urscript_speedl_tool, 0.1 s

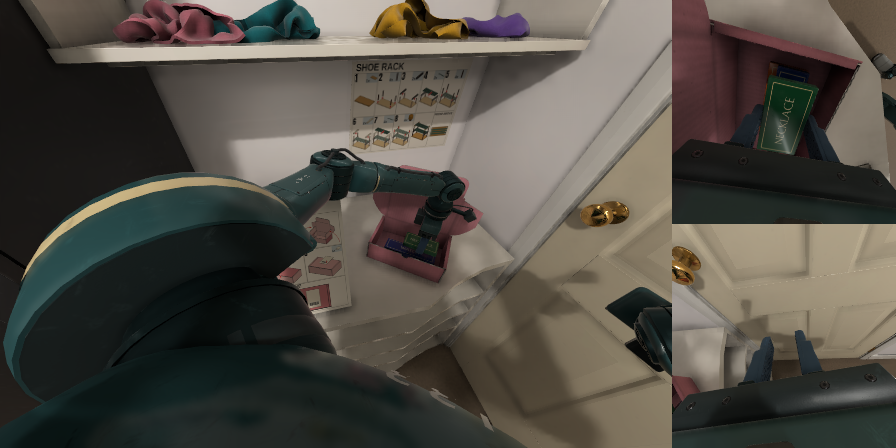R 476 334 133, 74 61 29, 36 0 -93, 30. L 266 507 475, -3 100 3, -45 2 -89, 53. Base. Head 55 42. Camera 1350, 0 67 74, 100 0 0

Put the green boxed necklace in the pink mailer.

speedl(in_tool([0.000, 0.000, 0.000, 0.00, 0.00, 0.00]), a=5) # right
rq_move(185) # right
speedl(in_tool([0.009, 0.003, 0.095, -0.03, -0.02, 0.00]), a=5) # left
rq_move(145) # left
set_base([0.000, 0.000, 0.00])
set_head([0.00, 0.00])
